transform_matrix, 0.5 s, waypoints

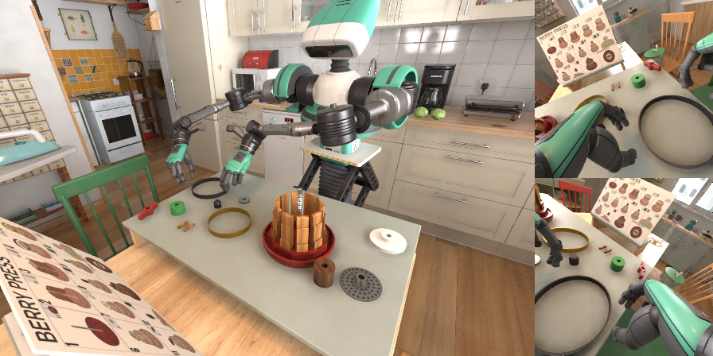R 509 -347 152, -11 23 -97, 90 44 0, 39, tips 15 20 124, 24 74 126, 6 74 125, -10 40 66, -21 39 60. L 432 -175 156, 8 -24 -97, -95 -30 0, 40, tips 15 -19 124, 23 -74 125, 6 -75 125, -10 -40 66, -21 -39 60. Base. Camera 902 507 595, -62 -64 -45, -71 71 -3
right matrix: -0.424 0.899 -0.112 0.509 0.870 0.438 0.225 -0.347 0.252 -0.002 -0.968 0.152; gripper: 0.039; thumb: 0.015 0.020 0.124; index: 0.024 0.074 0.126; middle: 0.006 0.074 0.125; ring: -0.010 0.040 0.066; little: -0.021 0.039 0.060
left matrix: 0.292 -0.953 0.076 0.432 -0.922 -0.302 -0.243 -0.175 0.255 0.001 -0.967 0.156; gripper: 0.040; thumb: 0.015 -0.019 0.124; index: 0.023 -0.074 0.125; middle: 0.006 -0.075 0.125; ring: -0.010 -0.040 0.066; little: -0.021 -0.039 0.060
base: 0.000 0.000 0.000

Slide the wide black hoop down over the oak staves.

right matrix: -0.424 0.899 -0.112 0.509 0.870 0.438 0.225 -0.347 0.251 -0.002 -0.968 0.153; thumb: 0.015 0.019 0.124
left matrix: 0.362 -0.928 0.090 0.433 -0.896 -0.373 -0.242 -0.182 0.259 0.007 -0.966 0.150; middle: 0.006 -0.074 0.125
